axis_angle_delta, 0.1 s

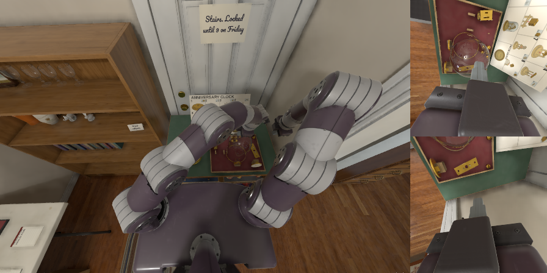R 428 -428 267, 25 -8 -97, 97 2 25, 0. L 428 -232 272, 25 7 -97, 97 -2 25, 0. Base. Camera 17 -37 901, 54 0 -84, -3 -100 -2

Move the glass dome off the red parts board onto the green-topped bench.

right position: -0.1 0.0 0.0; rotation: 0.28 -0.93 0.26 0.2
left position: -0.1 0.0 0.0; rotation: 0.54 -0.82 0.20 0.1
base: -0.1 3.2 0.1
